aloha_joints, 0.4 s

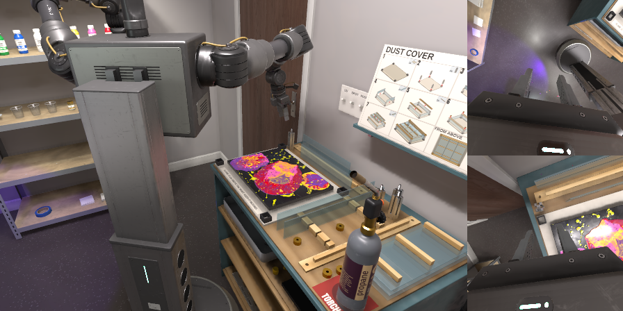R joints 96 32 -123 74 -65 -2 11, 627 -401 1042, 13 -22 -97, -85 -53 0, 46. L joints 142 38 -130 119 -67 32 -53, 451 300 1304, 0 0 -100, -60 -80 0, 50. Torso joints 917. Base. Camera -782 -452 1588, 86 19 -48, 20 -98 -3
[2.477, 0.657, -2.272, 2.074, -1.174, 0.560, -0.932, 0.45, 1.670, 0.564, -2.154, 1.291, -1.133, -0.034, 0.197, 0.42, 0.917, 0.000, 0.000, 0.000]

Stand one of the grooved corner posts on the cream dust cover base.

[2.477, 0.658, -2.272, 2.077, -1.174, 0.559, -0.930, 0.45, 1.531, 0.483, -2.187, 0.989, -1.015, 0.038, 0.047, 0.42, 0.918, 0.000, 0.000, 0.000]
